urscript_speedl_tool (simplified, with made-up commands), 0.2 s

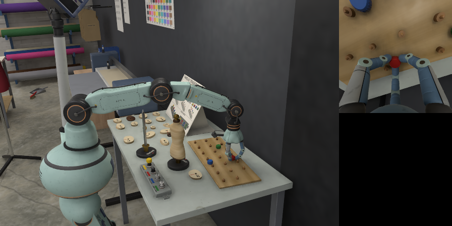R 273 756 1355, -1 100 0, 63 1 77, 21, tips 0 -19 146, 15 8 146, -17 10 146. Base. Camera 782, -2 35 94, 100 5 0

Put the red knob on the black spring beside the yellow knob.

speedl(in_tool([0.000, 0.000, -0.050, 0.00, 0.00, 0.00]), a=5)
rq_move(244)
set_thumb([0.000, 0.000, 0.000])
set_index([0.000, 0.000, 0.000])
set_middle([0.000, 0.000, 0.000])
set_base([0.000, 0.000, 0.00])
